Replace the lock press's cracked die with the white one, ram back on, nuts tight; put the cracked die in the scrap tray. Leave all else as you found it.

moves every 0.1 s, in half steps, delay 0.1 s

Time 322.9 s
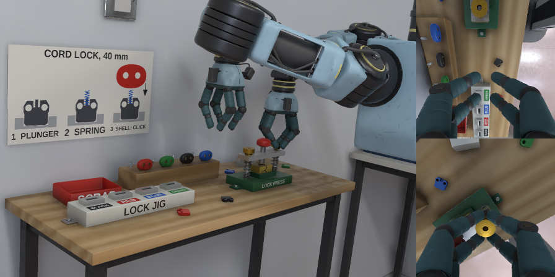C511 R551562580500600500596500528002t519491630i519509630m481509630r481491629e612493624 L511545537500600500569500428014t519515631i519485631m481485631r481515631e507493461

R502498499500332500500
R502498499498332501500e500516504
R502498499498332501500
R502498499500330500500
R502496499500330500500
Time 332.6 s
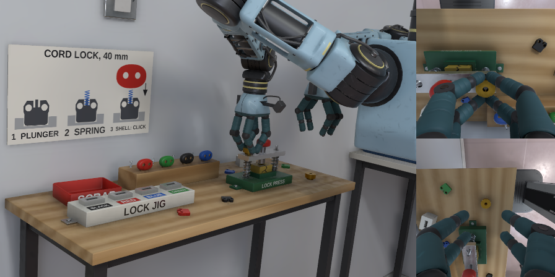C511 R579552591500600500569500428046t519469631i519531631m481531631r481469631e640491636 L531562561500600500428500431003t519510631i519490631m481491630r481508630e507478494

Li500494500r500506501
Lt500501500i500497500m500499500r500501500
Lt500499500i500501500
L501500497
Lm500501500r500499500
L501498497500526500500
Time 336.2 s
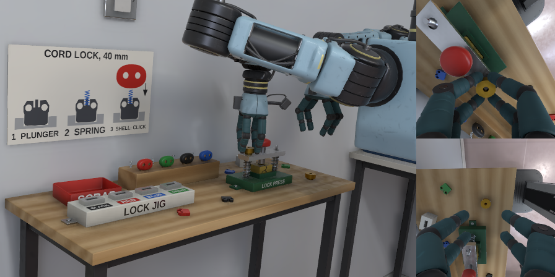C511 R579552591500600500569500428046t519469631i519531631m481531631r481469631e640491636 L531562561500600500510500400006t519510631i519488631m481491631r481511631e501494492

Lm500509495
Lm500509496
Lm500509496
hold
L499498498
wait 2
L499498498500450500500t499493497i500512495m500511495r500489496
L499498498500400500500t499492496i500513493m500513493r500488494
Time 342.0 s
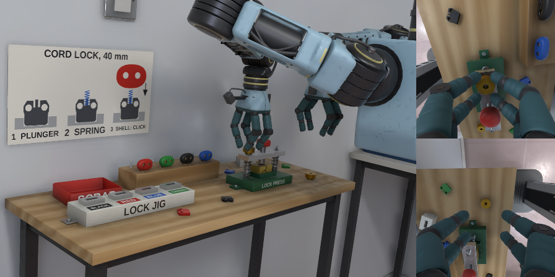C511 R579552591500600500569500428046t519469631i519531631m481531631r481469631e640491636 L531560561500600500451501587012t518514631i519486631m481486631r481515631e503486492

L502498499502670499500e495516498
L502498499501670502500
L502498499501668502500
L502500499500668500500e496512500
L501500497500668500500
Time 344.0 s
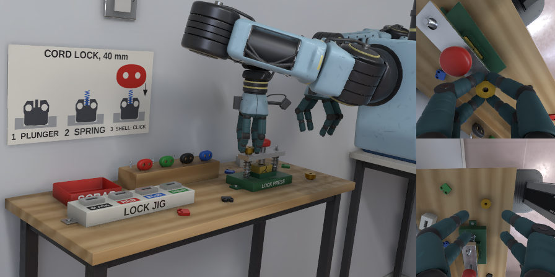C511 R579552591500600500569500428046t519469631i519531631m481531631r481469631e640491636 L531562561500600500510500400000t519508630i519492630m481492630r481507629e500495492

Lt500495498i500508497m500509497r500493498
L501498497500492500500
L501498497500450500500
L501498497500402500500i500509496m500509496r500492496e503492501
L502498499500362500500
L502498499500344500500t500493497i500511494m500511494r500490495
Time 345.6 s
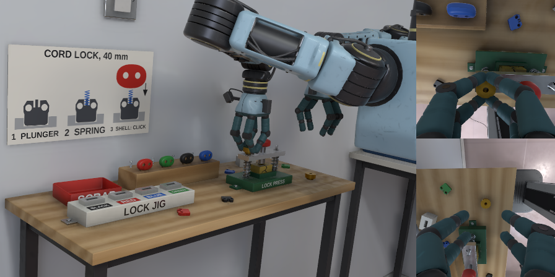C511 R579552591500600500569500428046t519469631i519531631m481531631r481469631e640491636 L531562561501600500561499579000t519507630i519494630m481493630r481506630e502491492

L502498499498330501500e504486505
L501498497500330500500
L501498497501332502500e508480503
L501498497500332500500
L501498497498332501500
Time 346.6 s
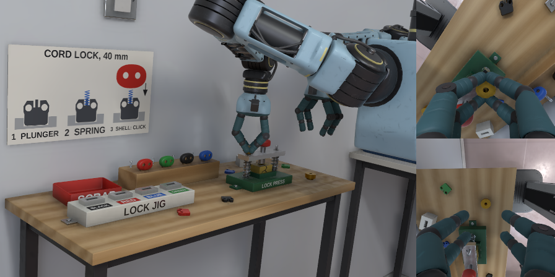C511 R579552591500600500569500428046t519469631i519531631m481531631r481469631e640491636 L531562561500600500401500487000t519506630i519494630m481493630r481506630e504484493

L501496497500382500500t500495498i500508496m500509496r500492496
L501496497500430500500t500502500i500499499m500500499r500501499
L501496497500468500500t500507501i500493501m500494501r500507501
Lt499508501i500492501m500493501r500508501
Lt499507501i500493501m500493501r500509502
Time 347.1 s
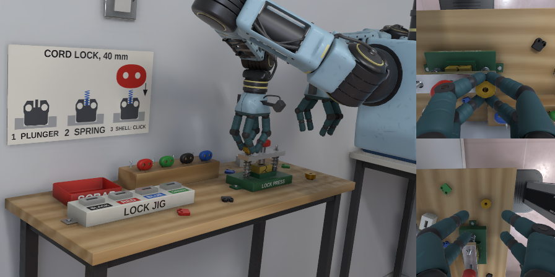C511 R579552591500600500569500428046t519469631i519531631m481531631r481469631e640491636 L531562561500600500427500432001t519509630i519492630m481492630r481508630e505481493

Lt500502500i500494501m500494500r500507501
Li500498501m500497500r500503501
Lt500499500i500501500m500501500r500499500
L502498499500508500500
L502494499500550500500
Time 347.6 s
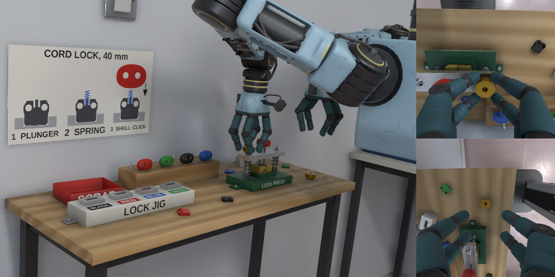C511 R579552591500600500569500428046t519469631i519531631m481531631r481469631e640491636 L531562561500600500428500430013t519514631i519485631m481484631r481516631e505481493

L503492501500598500500
L503490501500638500500
L502490499500658500500e494516496
L502492499500664500500e494516496
L502494499500668500500e493518499
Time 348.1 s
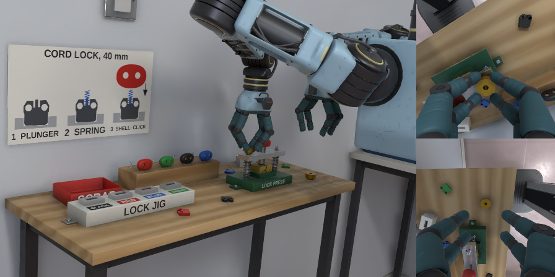C511 R579552591500600500569500428046t519469631i519531631m481531631r481469631e640491636 L531560561500600500401500483012t518514631i519486631m481486631r481514631e504483493

L502498499500668500500
L502498499500668500500e493516499
L501500497502668499500
L502498499502668499500
L501500497500670500500e495514498
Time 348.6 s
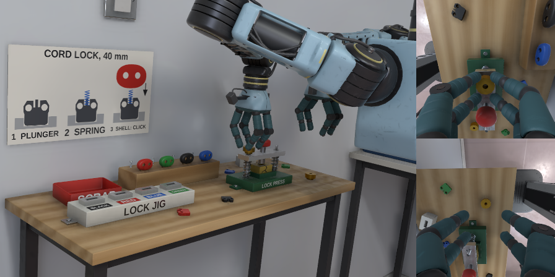C511 R579552591500600500569500428046t519469631i519531631m481531631r481469631e640491636 L531560561500600500451500587012t518514631i519486631m481486631r481514631e502488492

L502500499501670502500
L502500499501668502500
L502498499502668499500
L502498499500668500500e496512500
L502498499500668500500
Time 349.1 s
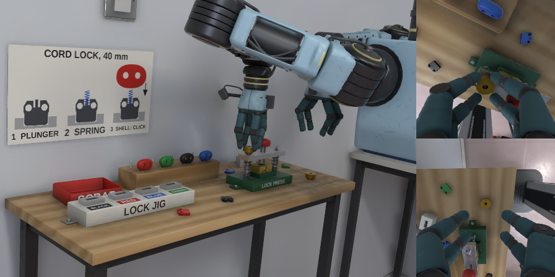C511 R579552591500600500569500428046t519469631i519531631m481531631r481469631e640491636 L531560561500600500548500588012t518514631i519486631m481486631r481514631e502490492

L502500499500668500500
L502500499500670500500e496510497
L501500497500670500500
L501502497502670499500
L502504499500668500500e496516500
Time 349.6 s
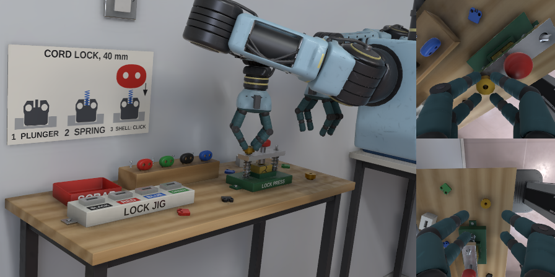C511 R579552591500600500569500428046t519469631i519531631m481531631r481469631e640491636 L531560561500600500600500495012t518514631i519486631m481486631r481514631e501492492

L502508499500668500500
L502510499500668500500e497510504
L502510499500660500500t500495500i500505500m500505500r500495500e498512505
L502506499500620500500e499506503
L502504499t500495500i500505500m500505500r500495500
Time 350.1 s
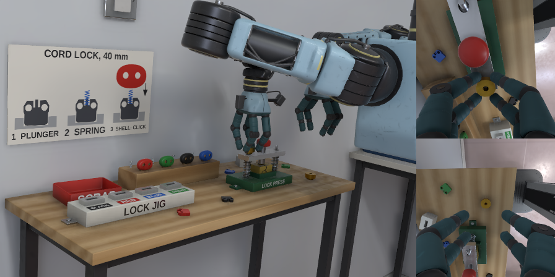C511 R579552591500600500569500428046t519469631i519531631m481531631r481469631e640491636 L531561561500600500539500408010t518513631i519487631m481487631r481513631e500495492

Lt500499500i500501500m500501500r500498500
Lt500497498i500508496m500506497r500492496
Lt500493496i500514493m500511494r500486493
Lt500491496i500517492m500514493r500483492
Li500513494r500487494
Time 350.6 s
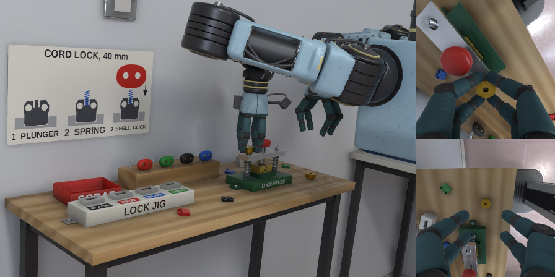C511 R579552591500600500569500428046t519469631i519531631m481531631r481469631e640491636 L531562561500600500510500400000t519507630i519493629m481493630r481507630e500496492

L502498499500500500500
L502498499500492500500m500513494
L502498499500450500500
L502498499500402500500t499492497
L502498499500362500500e501494502
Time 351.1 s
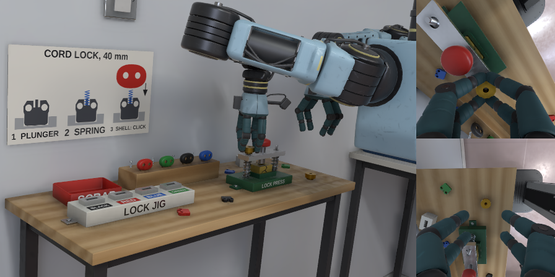C511 R579552591500600500569500428046t519469631i519531631m481531631r481469631e640491636 L531562561500600500515500401000t519507630i519494629m481494629r481506629e500496492

L502498499500344500500
L502498499500336500500i500513494m500513494r500487494e503486501
L502498499500332500500
L502498499500332500500
L502498499500330500500e504488503
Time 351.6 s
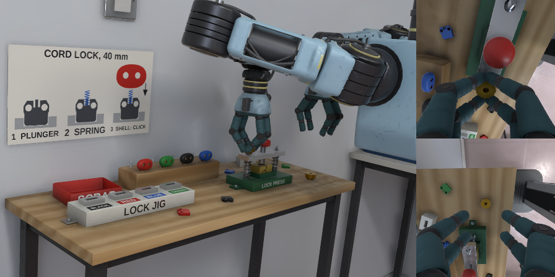C511 R579552591500600500569500428046t519469631i519531631m481531631r481469631e640491636 L531562561500600500595500469000t519507630i519494630m481494630r481506630e501494492

L502498499500332500500
L502498499498330501500
L502498499498332501500e504486505
L502498499498330501500
L502498499500332500500
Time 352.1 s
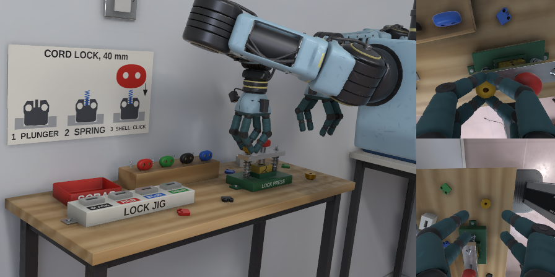C511 R579552591500600500569500428046t519469631i519531631m481531631r481469631e640491636 L531562561501600500577500564000t519507630i519494630m481493630r481506630e501492492

L502498499500330500500e504488505
L502498499500332500500
L502498499498330501500
L502498499498332501500e505484506
L502498499498330501500
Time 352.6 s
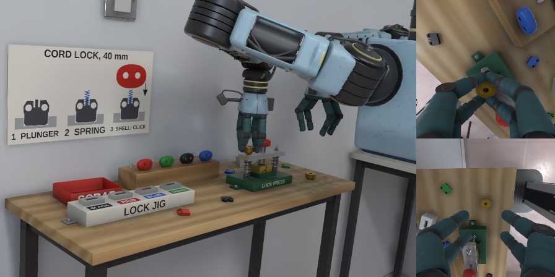C511 R579552591500600500569500428046t519469631i519531631m481531631r481469631e640491636 L531562561501600500476500597000t519507630i519494630m481493630r481506630e502490492

L502498499500332500500e509478505
L502498499500330500500
L502498499500332500500
L502498499500330500500
L502498499500332500500e507482505
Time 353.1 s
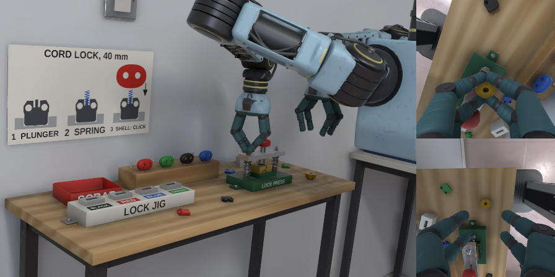C511 R579552591500600500569500428046t519469631i519531631m481531631r481469631e640491636 L531562561500600500400500509000t519507630i519494630m481493630r481506630e503486493

L502498499500340500500t500494497i500510495m500511495r500490495
L502498499500380500500t500498499i500503499m500504499r500497499
L502496499t500501500i500499500m500499500r500501500
L502496499500468500500t500503500i500497500m500497500r500503500
Lt500504500i500496500m500496500r500504500
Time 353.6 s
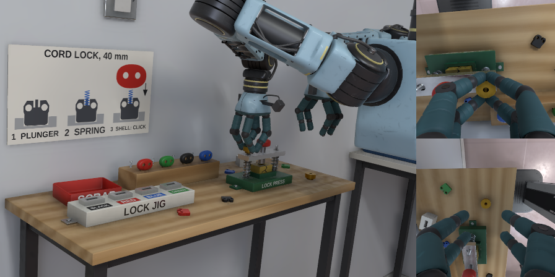C511 R579552591500600500569500428046t519469631i519531631m481531631r481469631e640491636 L531562561500600500425500434000t519508630i519493630m481493630r481507630e504483493

hold
R502498499 Lr500502500
Li500498500
hold
L501498497500508500500
L501496497500550500500
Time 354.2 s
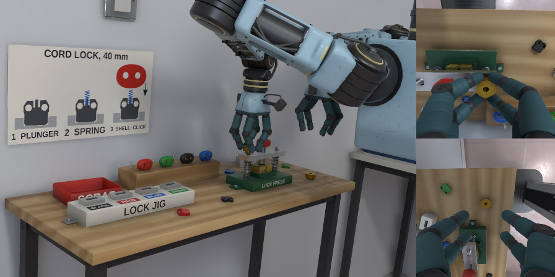C511 R579552591500600500569500428046t519469631i519531631m481531631r481469631e640491636 L531561561500600500428500430006t519512630i519489630m481489630r481511630e504483493

L501492497500598500500
L502490499500638500500e496510497
L502490499500656500500i500501500e495514498
L502492499500664500500e495512498
L502494499500668500500e493518499
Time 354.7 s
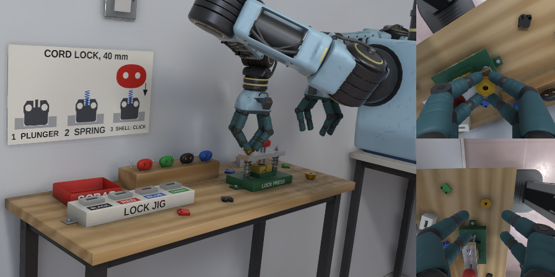C511 R579552591500600500569500428046t519469631i519531631m481531631r481469631e640491636 L531560561500600500400500494007t519512630i519488630m481489630r481511630e503485492

L501498497500668500500
L502498499500668500500t500501500i500499500m500499500r500501500e493518499
L502500499500668500500
L502498499502670499500e496514502
L502500499502670499500t499501501i500498501m500499501r500502501
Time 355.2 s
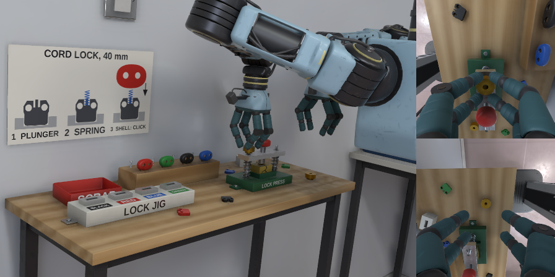C511 R579552591500600500569500428046t519469631i519531631m481531631r481469631e640491636 L531560561500600500441501581007t519512630i519489630m481488630r481512630e502488492

L502498499502670499500m500499501
L501500497501668502500e496510497
L502500499501668502500t500501500m500499500
L502500499501668502500i500499500
L502498499500668500500
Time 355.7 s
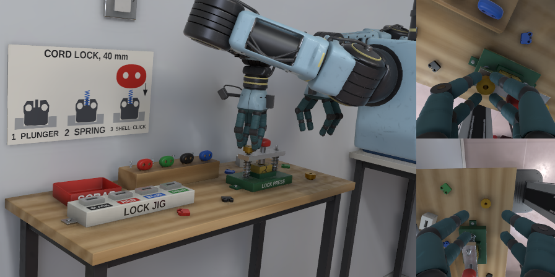C511 R579552591500600500569500428046t519469631i519531631m481531631r481469631e640491636 L531560561500600500557500582010t518514631i519487631m481487631r481513631e501491492

L502498499500668500500e496510497
L501500497499668498500
L502500499500670500500
L502502499500670500500e496514500
L502504499500670500500
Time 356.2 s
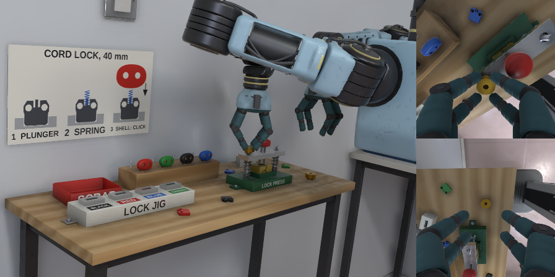C511 R579552591500600500569500428046t519469631i519531631m481531631r481469631e640491636 L531560561500600500599500484012t518514631i519486631m481486631r481513631e501494492

L502508499500668500500e496512502
L502510499500668500500e497510499
L502508499500660500500t500495500i500504500m500504500r500496500e498510501
L502506499500620500500t500497499i500504499m500505499r500496499e498508501
L502504499t500496500i500504500m500504500r500496500
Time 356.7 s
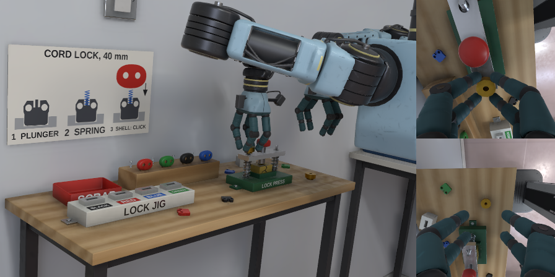C511 R579552591500600500569500428046t519469631i519531631m481531631r481469631e640491636 L531561561500600500539500408010t519513631i519487631m481487631r481513631e500496492

Lt500499499i500503499m500503498r500496498
Lt500496498i500508497m500507497r500491496
Lt500496498i500509496r500491496
Lt500496498i500509496m500507497
Lt500496499
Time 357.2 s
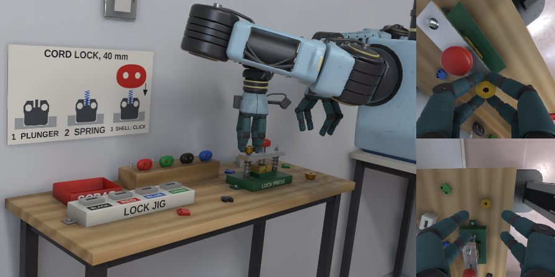C511 R579552591500600500569500428046t519469631i519531631m481531631r481469631e640491636 L531562561500600500510500400003t519509630i519490630m481492630r481508630e500496492

L501500497500500500500i500507497m500505498
hold
hold
L502500499500450500500
L502498499500400500500
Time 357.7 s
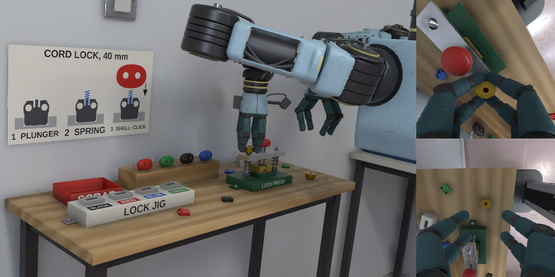C511 R579552591500600500569500428046t519469631i519531631m481531631r481469631e640491636 L531562561500600500509500400001t519508630i519492630m481492630r481507629e500496492

L502498499500358500500e502494504
L501498497500342500500
L501498497500336500500e503490501
L502500499500332500500
L502500499500332500500e504486503
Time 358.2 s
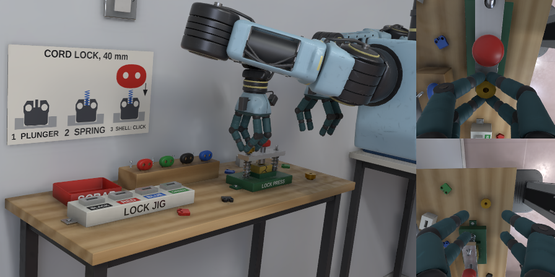C511 R579552591500600500569500428046t519469631i519531631m481531631r481469631e640491636 L531562561500600500579500439000t519508630i519492629m481492630r481507629e500496492

L502498499500330500500
L502498499500332500500
L502498499500330500500
L502498499500332500500e504488503
L502498499498330501500
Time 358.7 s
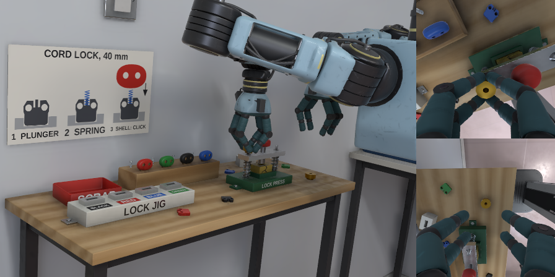C511 R579552591500600500569500428046t519469631i519531631m481531631r481469631e640491636 L531562561501600500584499555000t519508630i519492629m481492630r481507629e501493491

L502498499498332501500
L502498499498330501500e504486505
L502498499500330500500
L502498499500330500500t499496499m500506498
L500498500500332500500e506482504
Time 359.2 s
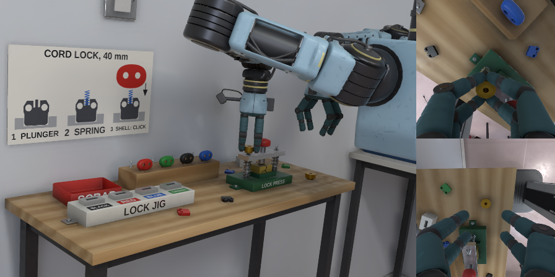C511 R579552591500600500569500428046t519469631i519531631m481531631r481469631e640491636 L531562561500600500498500600000t519508630i519492629m481492630r481507629e501491492

L500498500498332501500
L502498499498332501500i500507497m500507497r500493497
L502496499498332501500
L502496499500332500500
L502496499500330500500e505482502
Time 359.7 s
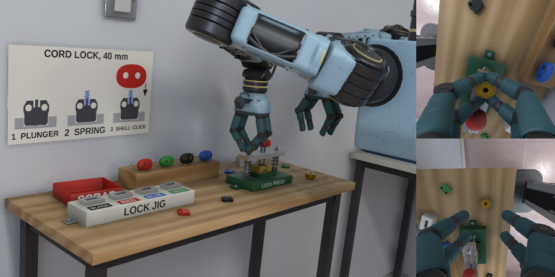C511 R579552591500600500569500428046t519469631i519531631m481531631r481469631e640491636 L531562561500600500409500542000t519507630i519493629m481493630r481507629e502488492

L502496499500330500500
L501496497500338500500
L501494497500382500500
L501492497500430500500
L502488499
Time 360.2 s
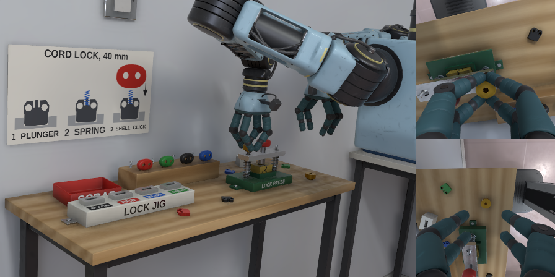C511 R579552591500600500569500428046t519469631i519531631m481531631r481469631e640491636 L531561561500600500420500441000t519507630i519493629m481493630r481507629e503485492

L502486499
L502482499
L502482499
L502484499
hold
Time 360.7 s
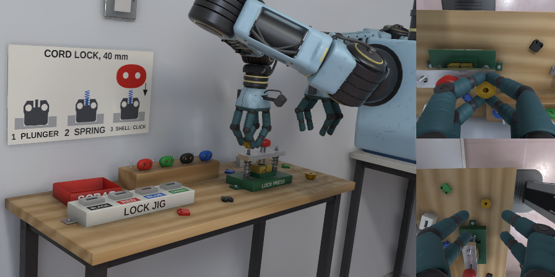C511 R579552591500600500569500428046t519469631i519531631m481531631r481469631e640491636 L531558561500600500428500430000t519507630i519493629m481493630r481507629e504484492

hold
hold
hold
R484498490 L488498488500514500500
R465496477 L473498475500532500500
R434494461 L448498456500560500500e495520438
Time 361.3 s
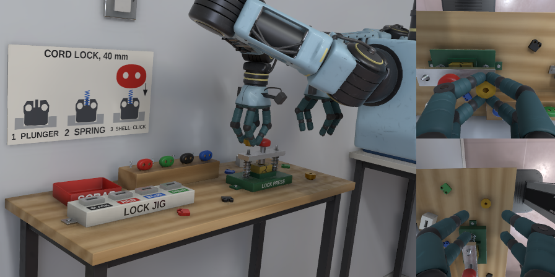C511 R578552591500600500569500428046t519469631i519531631m481531631r481469631e640491636 L531557561500600500427500431000t519507630i519493629m481493630r481507629e504484491

R408492447 L427498440500584500500e496530418
R389490436 L407504427500608500500e500542402
R378490430 L403516422500626500500e502552399
R377490428 L418546431499638503500e503554419
R382490430 L440578449499642503500
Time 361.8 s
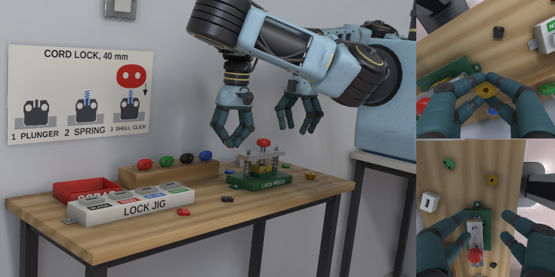C511 R561550582501600500569500428046t519469631i519531631m481531631r481469631e621490629 L517558550501600501402501480000t519507630i519493629m481493630r481507629e503491475

R401492441 L466600470499634503500e494554478
R423492455 L484606485499618503500
R451494472 L497594493501592502500
L503576496501566502500
L504556498501540502500
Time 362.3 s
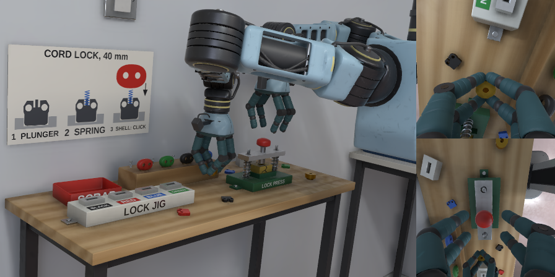C511 R542549571501600500569500428046t519469631i519531631m481531631r481469631e604490615 L508576543501600500422501563000t519507630i519493629m481493630r481507629e502501470

L504542500i500506498
L503526501t500499499i500503499m500503499r500497499
L503512501t500505501i500496501m500496501r500503501
Lt500508501i500492501m500492501r500508501
Lt500508501i500491501m500491501r500509501
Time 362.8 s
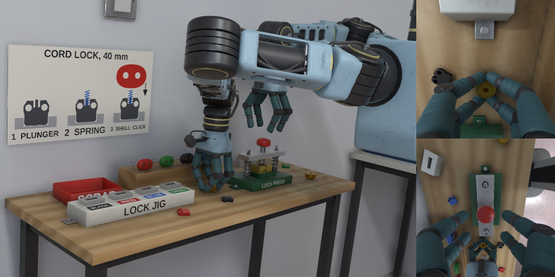C511 R541549570500600500569500428046t519469631i519531631m481531631r481469631e603490615 L509583543500600500431500572000t519508630i519492630m481492630r481508630e502503472

Lt500506500i500492501m500492501r500508501
Lt500502500i500496501m500496501r500504501
L502498499i500499500m500499500r500501500
Li500501500
R504504500t500501500i500498500m500498500r500502500 L502494499t500502500i500499500m500498500r500502500
R504522500i500499500m500499500r500501500 L502480499r500502500
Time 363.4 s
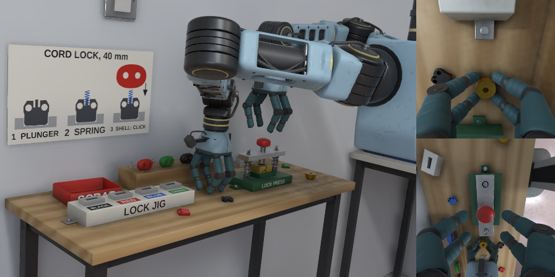C511 R541549570500600500569500428045t519469631i519531631m481531631r481469631e603490615 L509583543500600500431500572017t519517631i519483631m481483631r481517631e502503471

R504546500i500499500m500499500r500501500 L503458501t500506500i500494500m500494500r500506500
R503570501t500504500i500493499m500493499r500507499 L503424501t500506500i500494500m500494500r500506500
R503586501500498500500t500501500i500499500m500499500r500501500 L503394501t500505500i500494500m500494500
R503580501 L502372499t500507500i500492500m500492500r500507500
R504566500t500505500i500495500m500495500r500505500 L504368498m500494500
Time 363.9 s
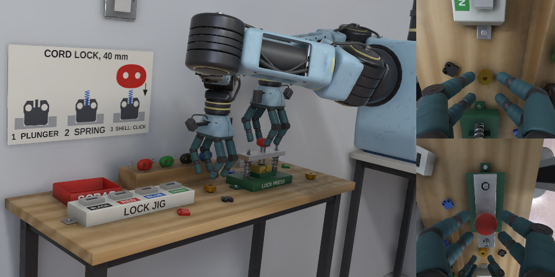C511 R541560570500600500569500428040t519471631i519527631m481527631r481473631e602494616 L509572544500600501431499572031t519524631i519477631m481476631r481523631e502501469

R504542500500500500500t500505500i500495500m500495500r500505500 L504382498t500506500i500493500m500494500r500507500
Rt500505500i500495500m500495500r500505500 L504408500m500496500
R503510501t500501500i500499500m500499500r500501500 L504440498
Rt500510497i500484495m500484495r500516495
Rt500519493i500470487m500470487r500530487
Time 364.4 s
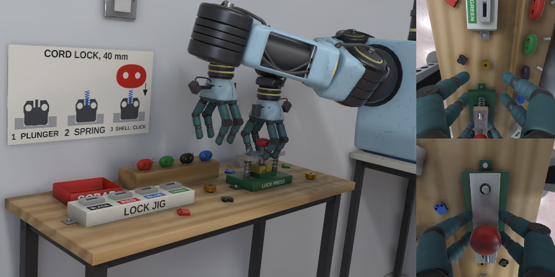C511 R541567570500600500569500428033t519475631i519525631m481525631r481475631e602498616 L509553543500600501431499572045t519530631i519469631m481470631r481530631e504497467

Rt500526489i500461479m500461479r500539479
L503498501
hold
R504498498
R504488498
R504472498
R503450501
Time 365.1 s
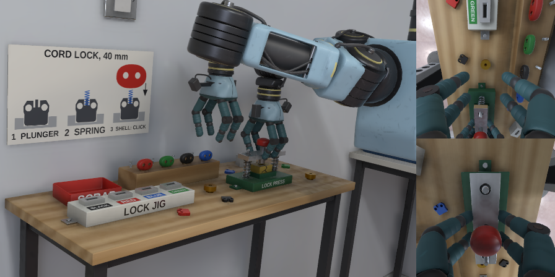C511 R541566570500600500569500428029t519477630i519523631m481523631r481477631e601498616 L509552543500600500431500572045t519531631i519469631m481469631r481531631e504496467

R506430504
R522418518
R547414537 L505498502
R578434565 L517500512
R604462587 L535502527
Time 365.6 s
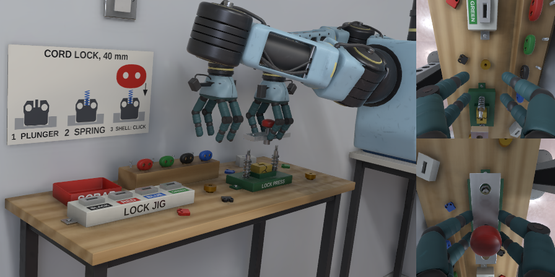C511 R545553574500600500569500428029t519477630i519523631m481523631r481477631e605493618 L509552543500600500431500572045t519531631i519469631m481469631r481531631e504496467

R622484606 L561504548
R632496612 L583506567e490462585
R635500615 L599506581
R637502614e663512553 L609508588
R633502611e667516537 L611508588
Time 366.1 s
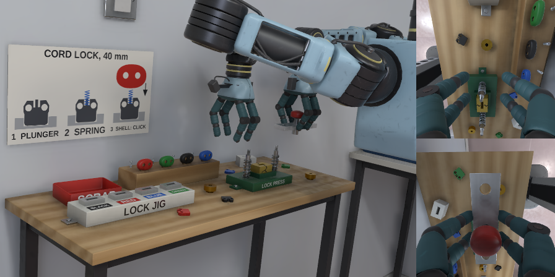C511 R567550594499600500569500428029t519477630i519523631m481523631r481477631e629491633 L521553554499600500431500572045t519531631i519469631m481469631r481531631e502491479

R629502607 L610508585
R612502590 L594508570
R589502570 L573506556
R557500544 L547504533
hold
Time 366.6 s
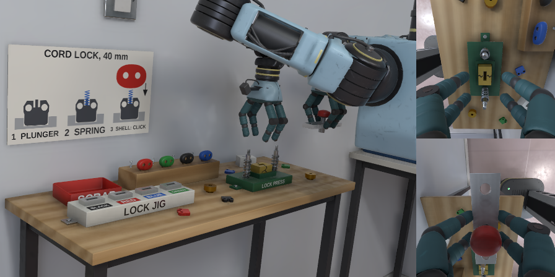C511 R590551613499600499569500428029t519477630i519523631m481523631r481477631e662496638 L540555570499600499431500572045t519531631i519469631m481469631r481531631e505486503

L509500505
R504498500
hold
hold
L502522499t500499500i500502500m500502500r500498500
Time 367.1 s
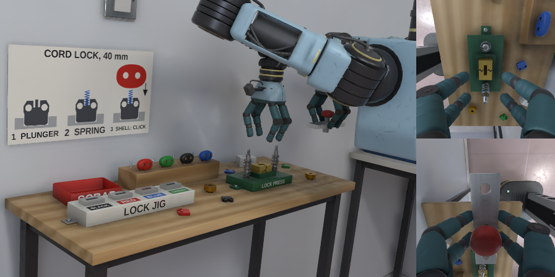C511 R591551614500600500569500428029t519477630i519523631m481523631r481477631e664496638 L541555571500600500431500572045t519531631i519469631m481469631r481531631e505486505

L501548497t499500500i500501500m500501500r500499500
L501580497t500494499i500509498m500510498r500491498
L501596497t500499500i500501500m500502500r500499500
L503592496t500492499i500512498m500512498r500488498
L503572496t500496501i500503501m500504501r500497501
